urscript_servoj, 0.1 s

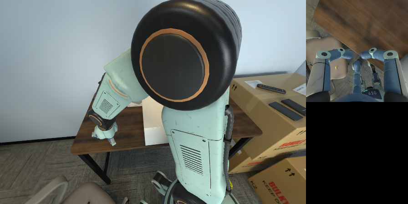R joints 0 -1 130 -7 21 142, 402 -11 855, 32 -4 -95, -69 -70 -20, 22, tips 0 -19 132, 16 10 132, -16 10 132. Torso joints 128. Base. Head -58 42. Camera 32 139 1384, 40 -63 -67, -85 -53 0
servoj([-0.0005, -0.0196, 2.2617, -0.1194, 0.3659, 2.4804])
rq_move(216)
set_thumb([0.000, -0.019, 0.132])
set_index([0.016, 0.010, 0.132])
set_middle([-0.016, 0.010, 0.132])
set_torso([0.128])
set_base([0.000, 0.000, 0.0000])
set_head([-1.0097, 0.7324])

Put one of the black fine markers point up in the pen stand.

servoj([-0.1012, 0.0961, 2.2168, -0.0363, 0.4289, 2.5124])
set_base([0.000, 0.000, -0.0001])
